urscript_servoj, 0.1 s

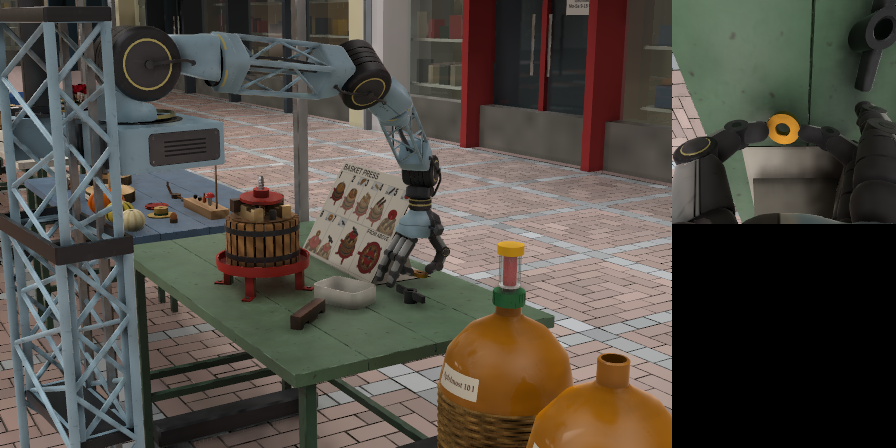R joints 5 91 38 51 -52 52 -135, 894 160 34, 0 0 -100, -98 20 0, 35, tips 0 -31 158, 30 100 174, 0 28 159, -30 102 173. Torso joints 701. Camera -624 -1579 707, 57 79 -23, 81 -58 -1
servoj([0.0871, 1.5900, 0.6682, 0.8909, -0.9146, 0.9010, -2.3610])
rq_move(196)
set_thumb([0.000, -0.031, 0.158])
set_index([0.030, 0.100, 0.174])
set_middle([0.000, 0.028, 0.159])
set_ring([-0.030, 0.102, 0.173])
set_torso([0.701])

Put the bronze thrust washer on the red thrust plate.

servoj([0.1170, 1.4962, 0.6389, 1.0364, -0.9013, 0.8642, -2.2071])
rq_move(220)
set_thumb([0.000, -0.024, 0.156])
set_index([0.030, 0.099, 0.175])
set_middle([0.000, 0.019, 0.156])
set_ring([-0.030, 0.098, 0.175])
